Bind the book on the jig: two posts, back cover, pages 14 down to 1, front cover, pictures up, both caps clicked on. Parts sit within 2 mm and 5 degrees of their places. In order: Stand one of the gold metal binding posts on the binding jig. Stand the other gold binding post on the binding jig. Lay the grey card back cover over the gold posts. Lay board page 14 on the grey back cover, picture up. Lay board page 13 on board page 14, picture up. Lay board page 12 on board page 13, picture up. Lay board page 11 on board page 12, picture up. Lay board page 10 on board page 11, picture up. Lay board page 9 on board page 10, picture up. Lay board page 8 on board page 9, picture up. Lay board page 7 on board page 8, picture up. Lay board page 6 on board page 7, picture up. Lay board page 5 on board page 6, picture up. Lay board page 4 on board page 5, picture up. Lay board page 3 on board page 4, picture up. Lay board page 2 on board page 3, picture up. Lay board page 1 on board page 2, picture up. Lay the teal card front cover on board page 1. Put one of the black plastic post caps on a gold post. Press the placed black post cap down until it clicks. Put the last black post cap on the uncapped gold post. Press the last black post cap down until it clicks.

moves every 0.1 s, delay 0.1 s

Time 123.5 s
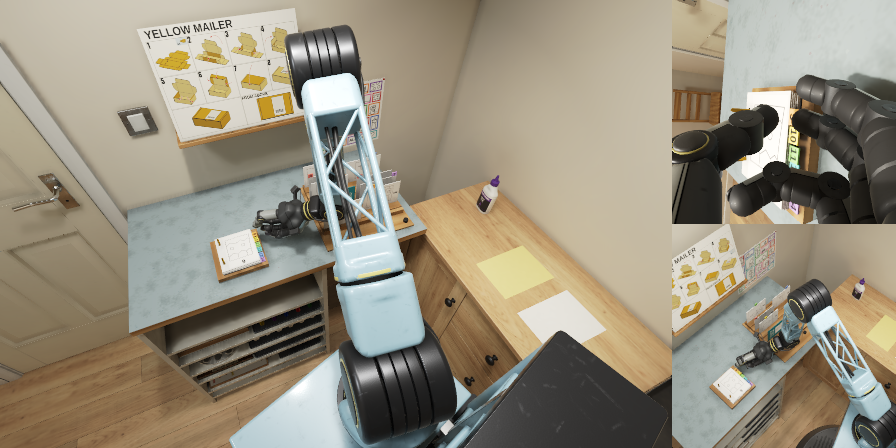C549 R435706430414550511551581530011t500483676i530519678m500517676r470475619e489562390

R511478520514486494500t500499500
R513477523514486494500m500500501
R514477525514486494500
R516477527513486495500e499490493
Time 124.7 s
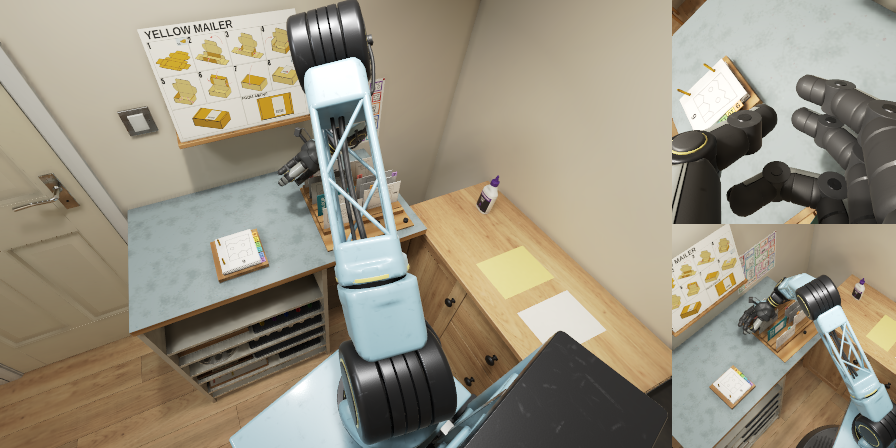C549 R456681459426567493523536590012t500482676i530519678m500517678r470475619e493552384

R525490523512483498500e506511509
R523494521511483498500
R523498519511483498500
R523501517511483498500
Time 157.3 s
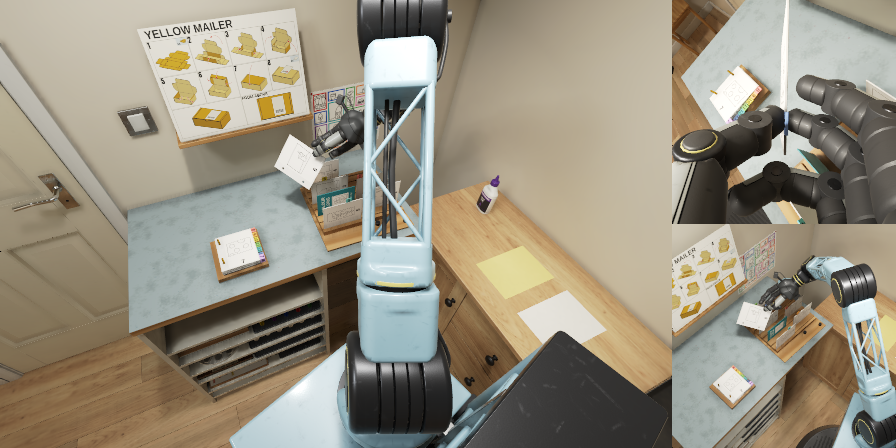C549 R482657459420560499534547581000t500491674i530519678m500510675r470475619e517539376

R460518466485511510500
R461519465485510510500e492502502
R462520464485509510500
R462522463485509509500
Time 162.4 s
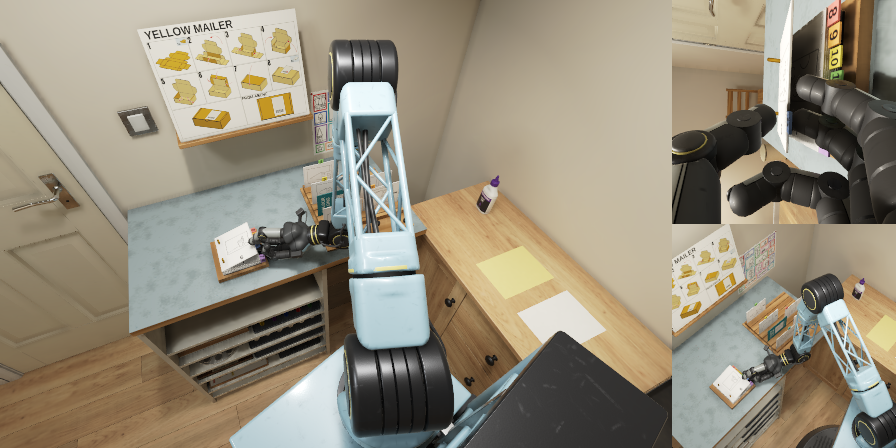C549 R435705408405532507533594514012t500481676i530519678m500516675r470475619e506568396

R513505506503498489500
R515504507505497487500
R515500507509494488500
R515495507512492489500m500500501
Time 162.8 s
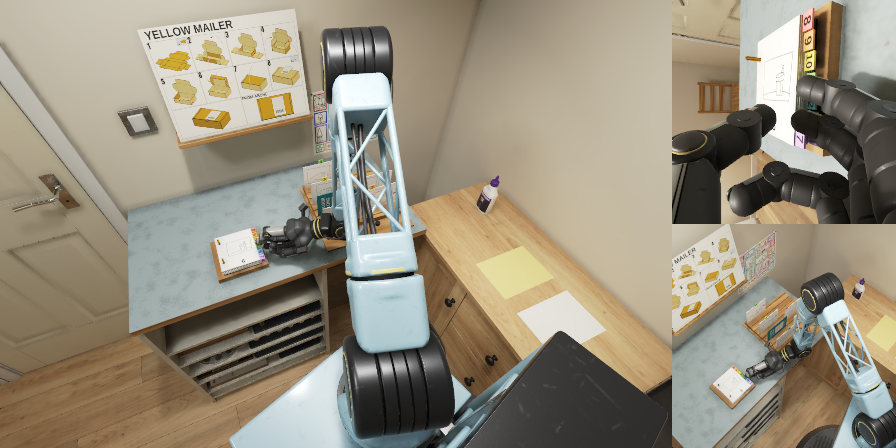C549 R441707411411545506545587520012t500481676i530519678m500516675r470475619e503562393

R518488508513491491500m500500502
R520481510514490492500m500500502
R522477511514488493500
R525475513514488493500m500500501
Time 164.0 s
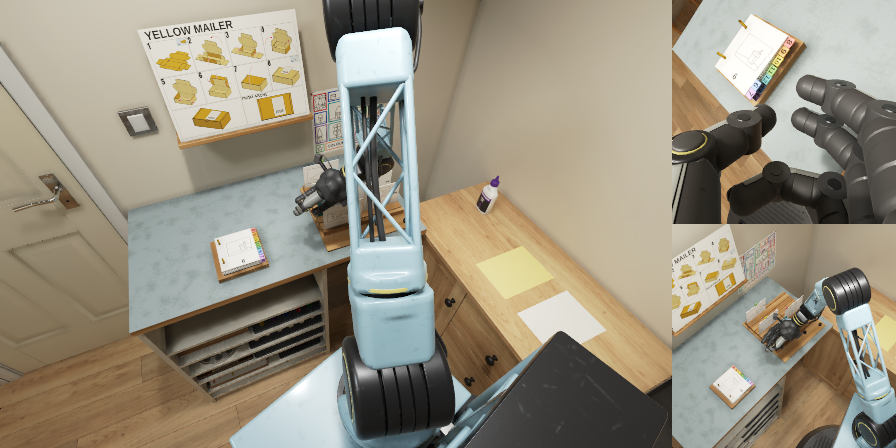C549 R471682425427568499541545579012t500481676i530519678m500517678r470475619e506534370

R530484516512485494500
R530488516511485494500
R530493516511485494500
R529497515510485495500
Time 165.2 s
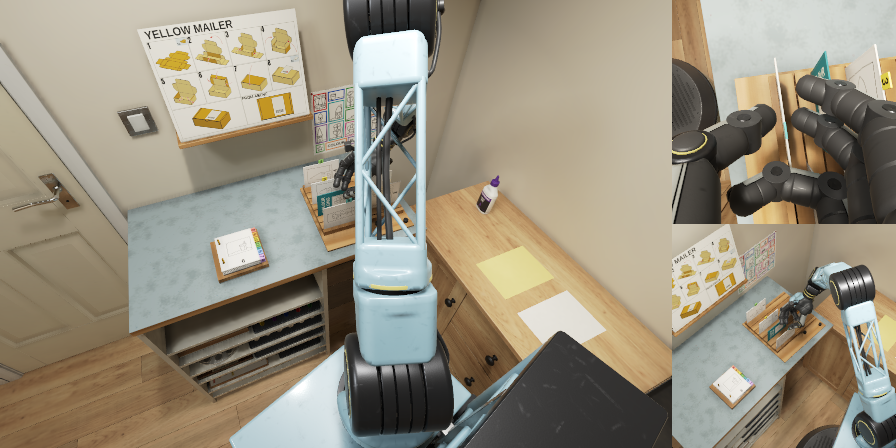C549 R506678442449586490480499598012t500481676i530519678m500517678r470475619e513536372

R504511502505490497500
R501509501
R500506499501499499500
hold
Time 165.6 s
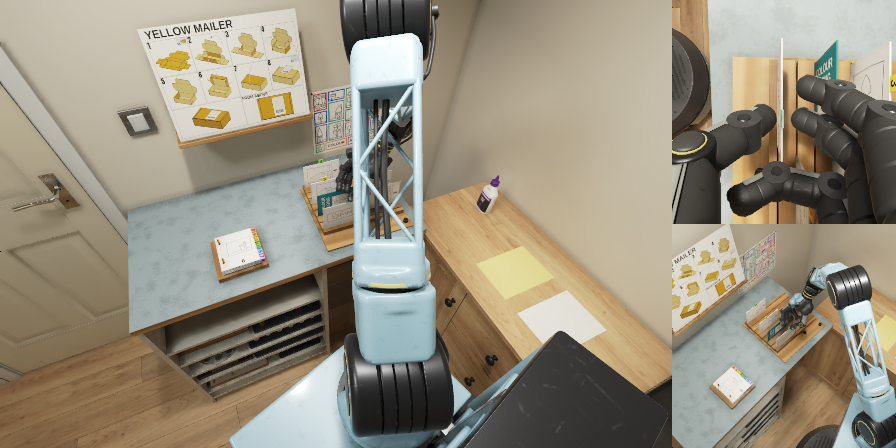C549 R508682443453588489468495595012t500481676i530519678m500517678r470475619e512538375

hold
hold
R500504501
R500510501
R500515501
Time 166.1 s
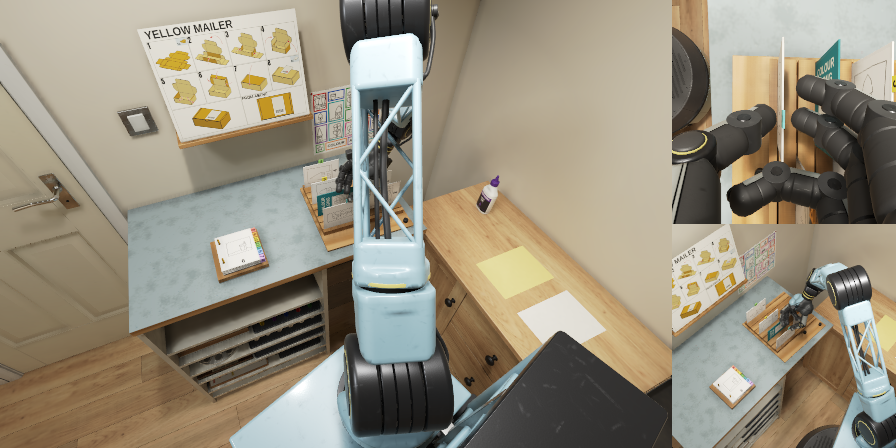C549 R507683443454588490468494595012t500481676i530519678m500517678r470475619e512539375

R500516501
R500513500
R500511500
R500507500
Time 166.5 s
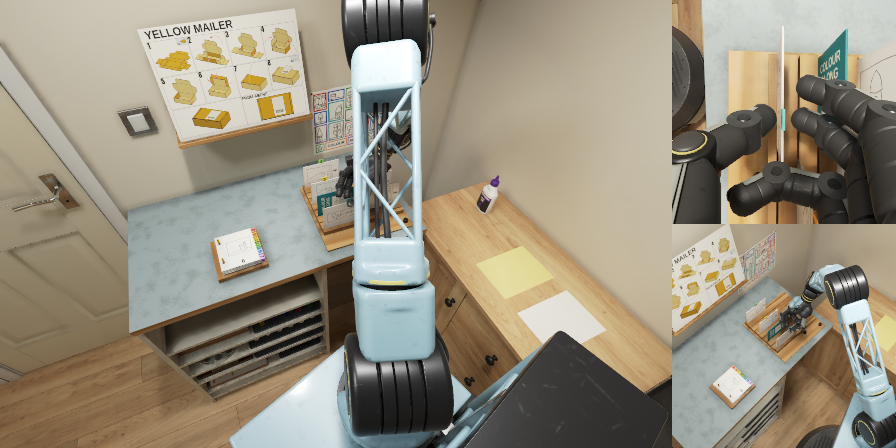C549 R507689443454588489468494595012t500481676i530519678m500517678r470475619e512542378

R500504500
hold
hold
hold
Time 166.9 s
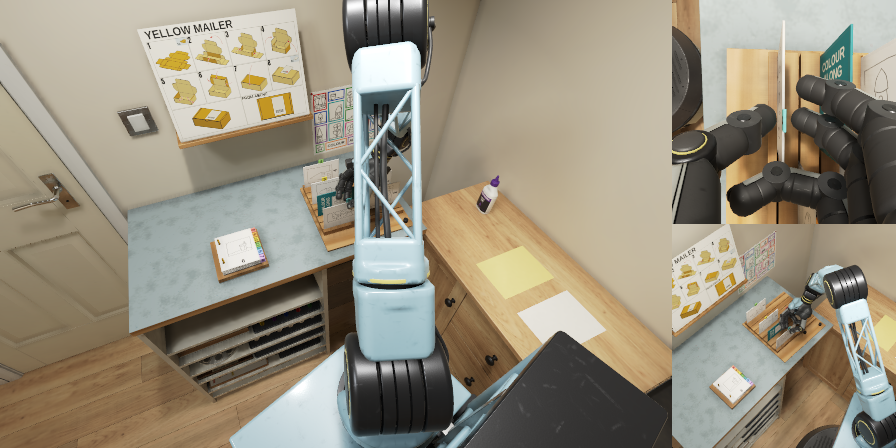C549 R507691443454588490468494595012t500481676i530519678m500517678r470475619e513543379

Rt500515496m500483493
hold
Rt500512496m500487494
Rt500514494m500485492
Rt500516493m500482490
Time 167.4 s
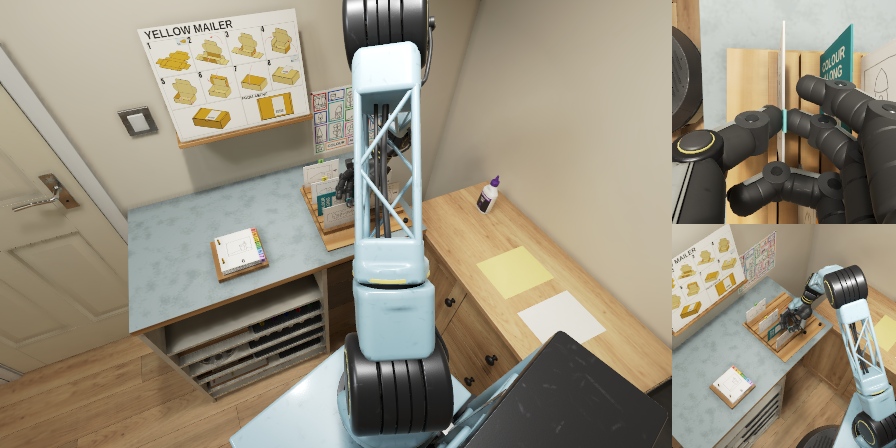C549 R507691443454588490468494595000t500489675i530519678m500509675r470475619e513543379

hold
Rm500481490
Rt500514493
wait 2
R500495500
R500488500
R500475500
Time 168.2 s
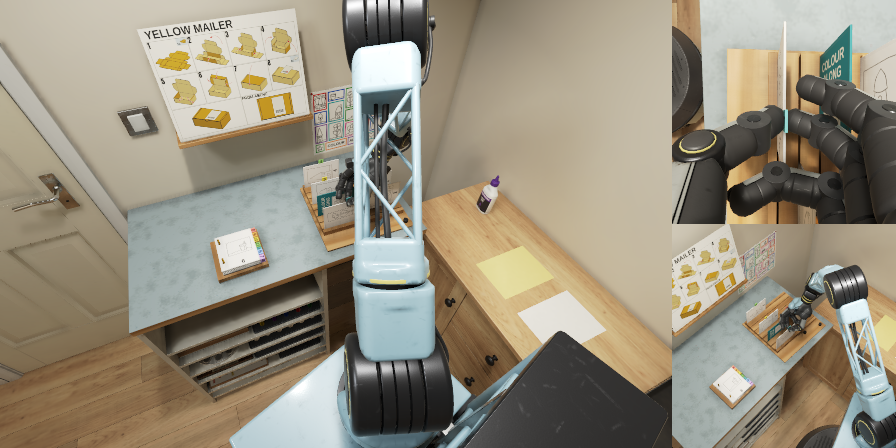C549 R507691443454588489468494595000t500490675i530519678m500510675r470475619e513543379

R500467499499502501500
R499472498496507504500
R497485495494513506500
R493496492492516507500
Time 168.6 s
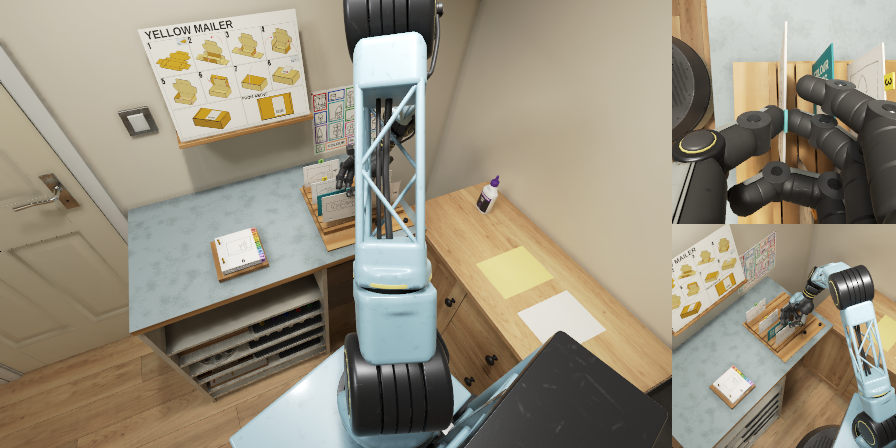C549 R507680443452587490472495596000t500490675i530519678m500510675r470475619e513537374

R489499488492516508500
R485500484491516508500e502499499
R483501482491516508500
R481501481490515508500
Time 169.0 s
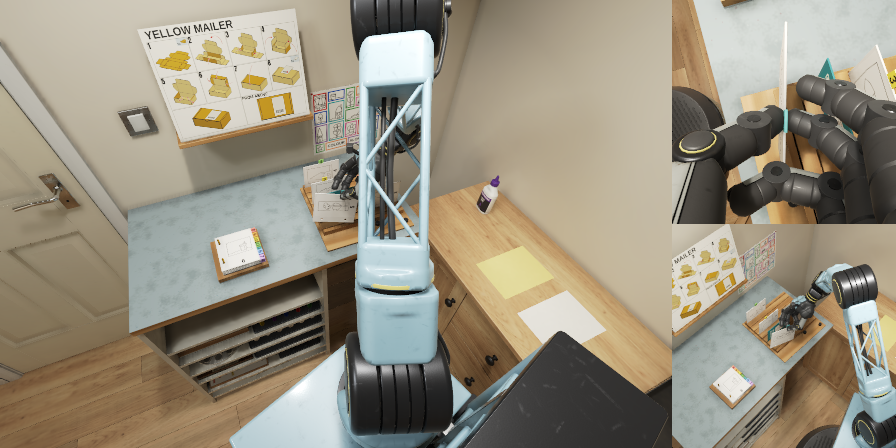C549 R503679439441581493494505600000t500490675i530519678m500510675r470475619e515536373

R479501481490515509500
R479501482489515509500
R478501482489514509500
R476501482489513509500
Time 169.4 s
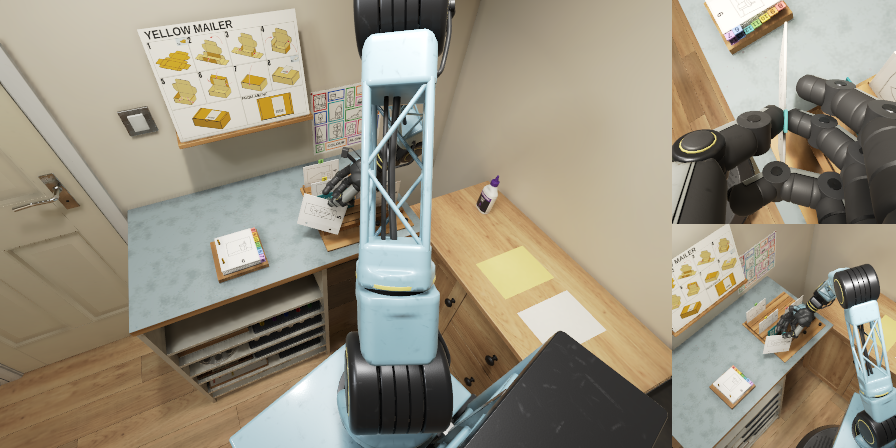C549 R493679431430571496516521596000t500490675i530519678m500510675r470475619e516535372

R474501482488513509500
R473502483487513509500
R473502483487513509500
R472503484488512509500e497506506
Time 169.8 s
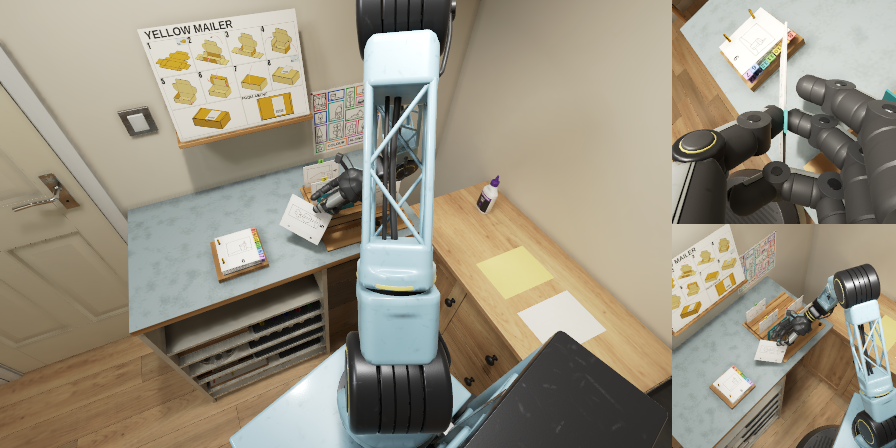C549 R484679425422563498528537588000t500490675i530519678m500510675r470475619e516536372

R472503486487512510500e496508508
R470505487487511510500
R470505488486511510500
R470506489486510510500
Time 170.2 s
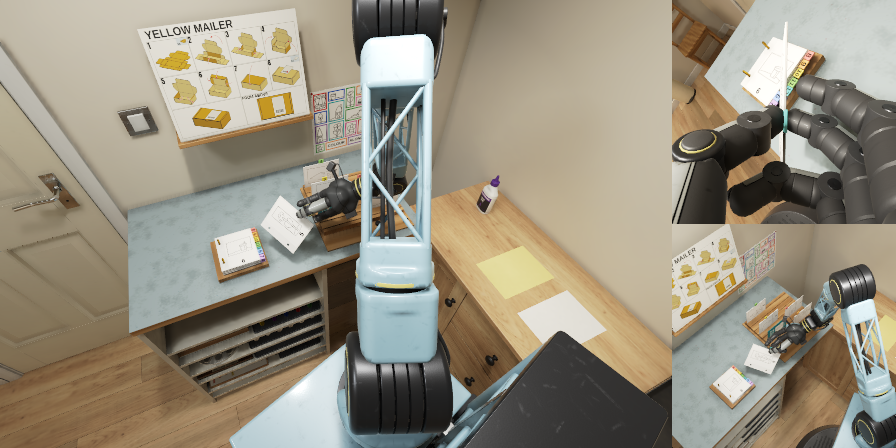C549 R470681418414551502536559573000t500490675i530519678m500510675r470475619e515538375

R469507490486509510500
R469508491486509510500
R469508492485509510500
R469509493485509510500
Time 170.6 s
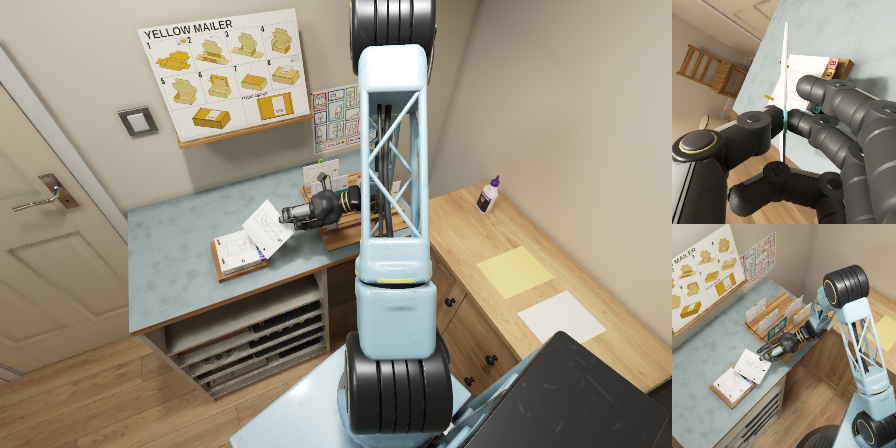C549 R458683415408539505536576554000t500490675i530519678m500510675r470475619e514544380

R469510495485508510500
R469511496485507511500
R469512497485507511500
R471514497485506511500
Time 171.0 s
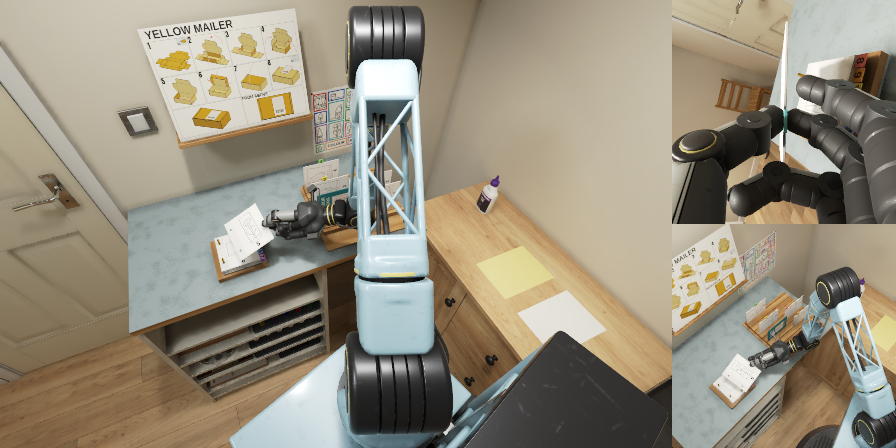C549 R445687413404527508528590532000t500490675i530519678m500510675r470475619e513553387

R473516498485506510500
R478519499486505509500
R484521500488504508500e498536519
R492518500493502505500e498528514
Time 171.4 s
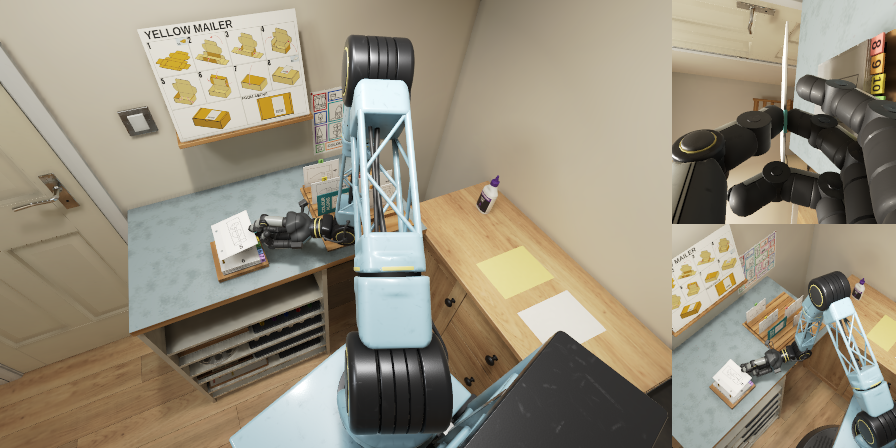C549 R434694412402516511517598511000t500490675i530519678m500510675r470475619e512566396

R497512500
R500505500
R500502499
hold
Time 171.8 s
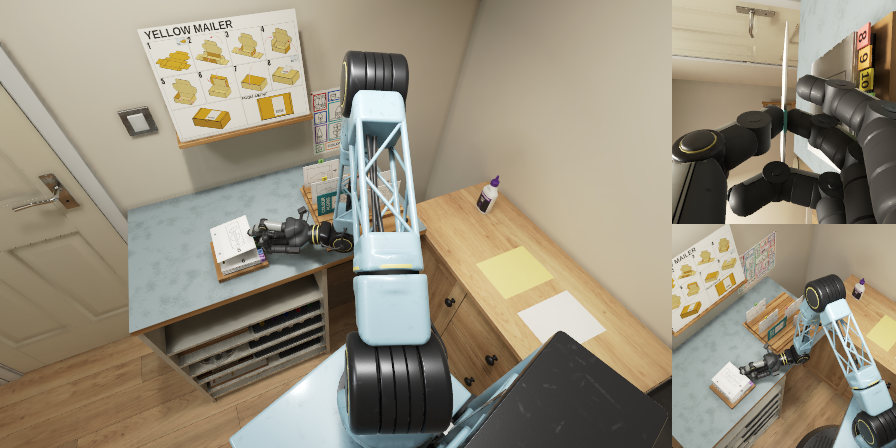C549 R433698413401513511514599507000t500490675i530519678m500510675r470475619e512574400

hold
hold
R501503499500500499500
R501506499500500497500
R501509499
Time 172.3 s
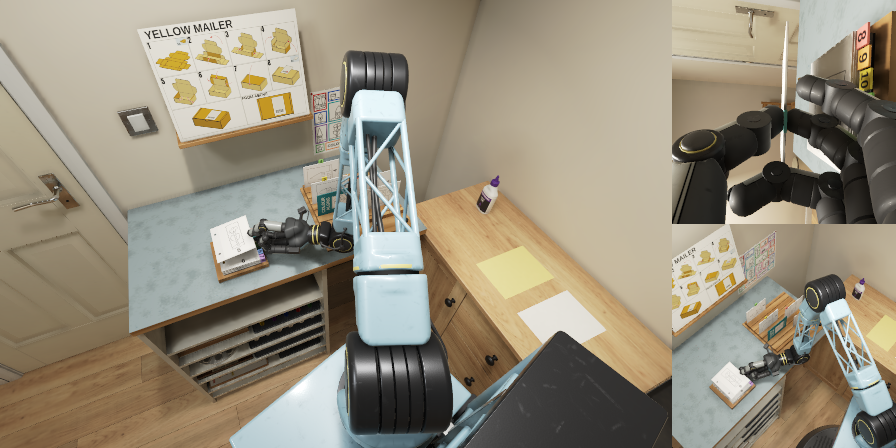C549 R433699412402514511514599507000t500490675i530519678m500510675r470475619e512574400

R500509500
R500508500501500498500
R499503500502500496500
R499500499502500495500
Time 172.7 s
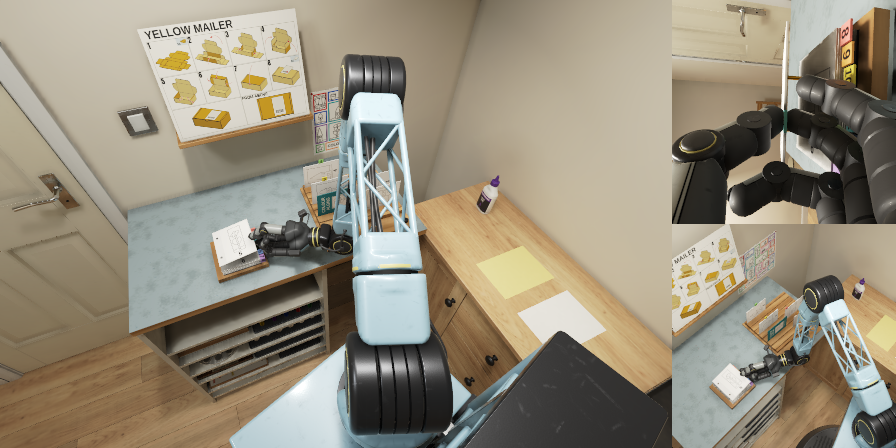C549 R433703412402516511517598508000t500490675i530519678m500510675r470475619e511576400

R499500499502500494500
R498502499503500493500
R497502499503500492500
R498501499502500494500
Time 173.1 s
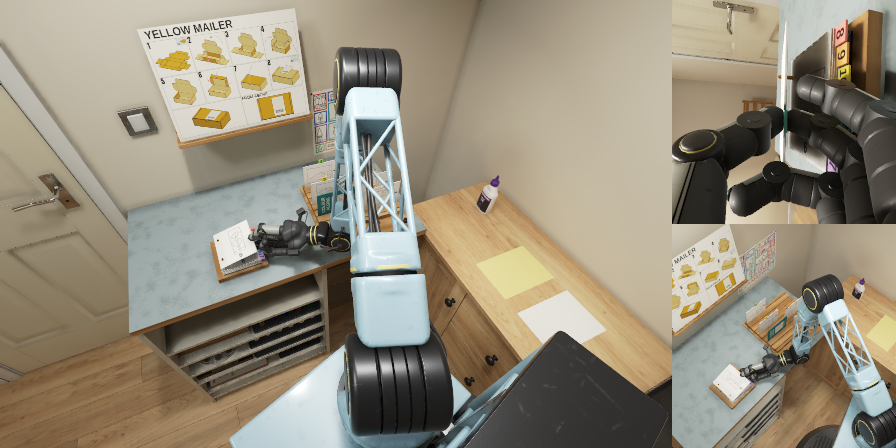C549 R433703412404524512525596511000t500490675i530519678m500510675r470475619e508571398

hold
hold
hold
Rt500492501m500507501
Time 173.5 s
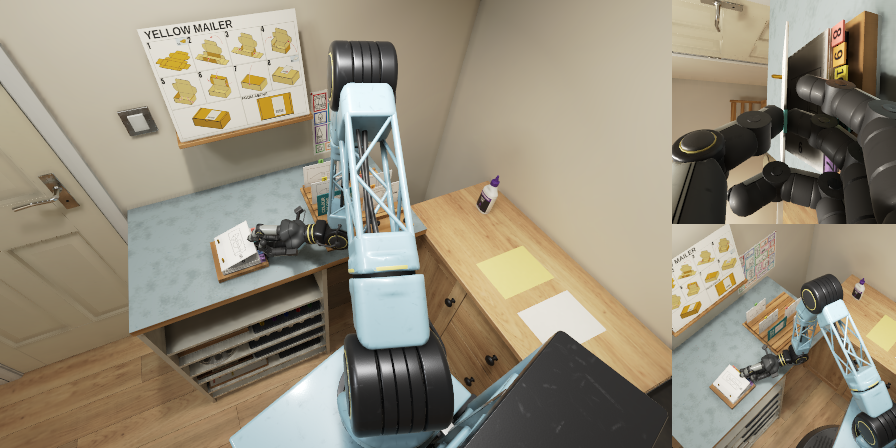C549 R432704412405529512530595513000t500490675i530519678m500510675r470475619e506568397

Rt500483501m500514502
Rt500478501m500515502
Rt500489500
Rt500502500m500501500
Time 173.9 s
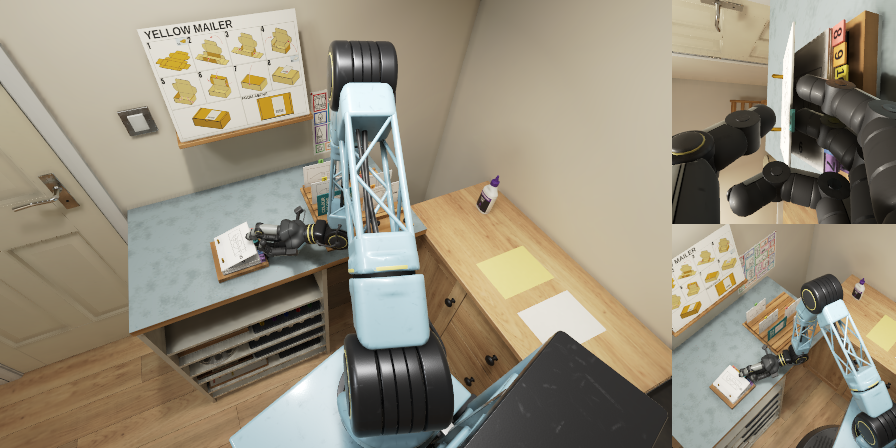C549 R432703412405529512530595513020t500477676i530519678m500520676r470475619e506568397

Rt500509500m500494500
Rm500488499
Rt500505500m500486498
Rm500494499
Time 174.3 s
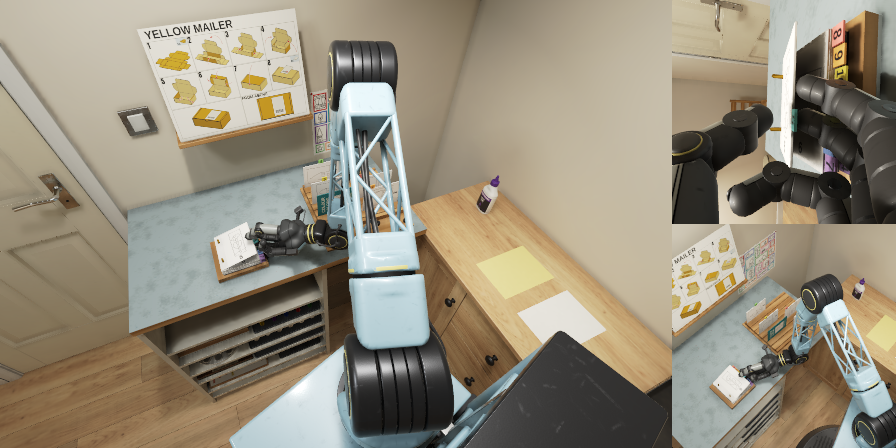C549 R432704412405529512530595513015t500479676i530519678m500518677r470475619e506568397

Rm500502500
Rt500501500m500506501
hold
Rm500503500
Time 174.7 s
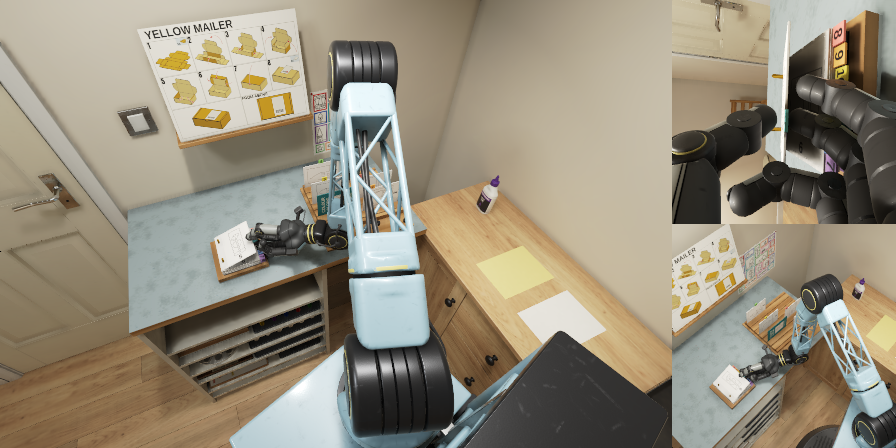C549 R432704412405529512530595513010t500482675i530519678m500514676r470475619e506568397

hold
hold
hold
R503501501501499498500
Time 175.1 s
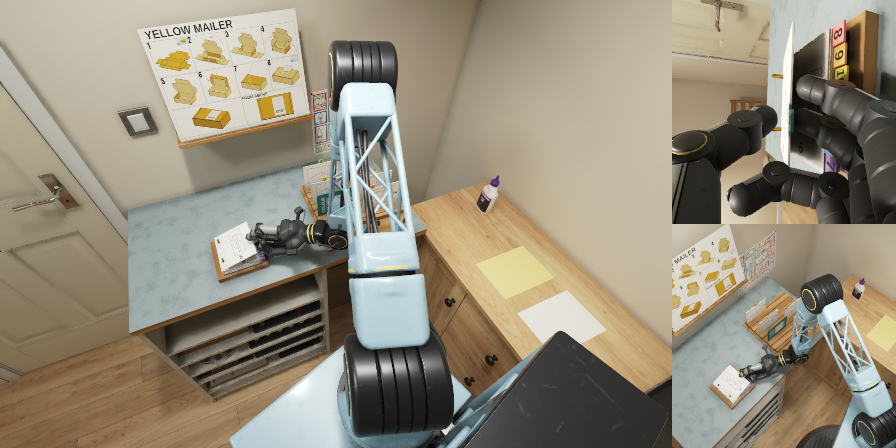C549 R432704412405529512530595513012t500482675i530519678m500517676r470475619e506568397

R505502502501499496500
R508502504501499493500
R511504505502498491500
R515504506503497489500
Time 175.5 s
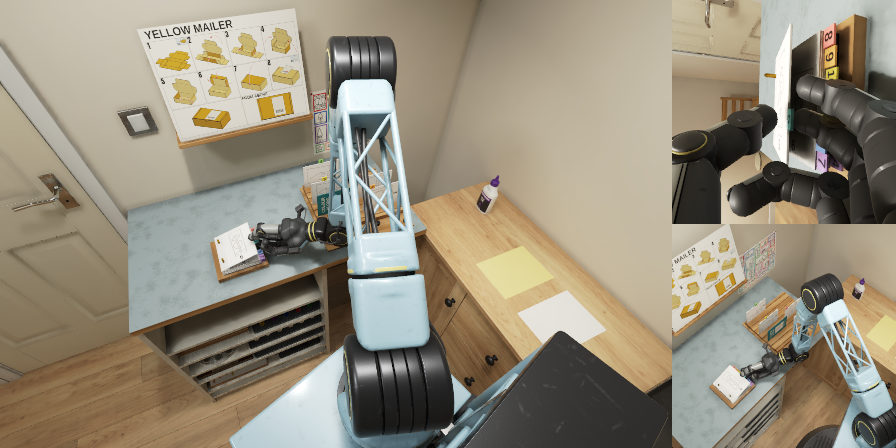C549 R435704413407535511536592514012t500482675i530519678m500518676r470475619e505566395

R515505507505496488500
R511502507509494488500
R506498508512491490500m500500501
R506492514514489492500t500499500m500499501
